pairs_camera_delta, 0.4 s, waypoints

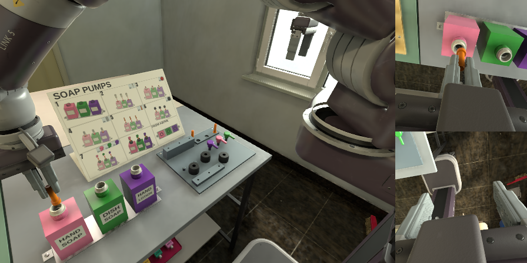R 371 -288 747, -4 83 56, 73 -35 58, 94. L -301 113 403, -5 83 56, 74 -35 58, 10. Base. Camera 519, 5 -83 -55

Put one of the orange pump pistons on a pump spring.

R: position x=+1 y=+0 z=+1 | L: position x=-4 y=+3 z=-3 rotation rx=-0.3 ry=-0.3 rz=+0.3 grip=-3 | base forward=+0 left=+0 turn_left=+0.0
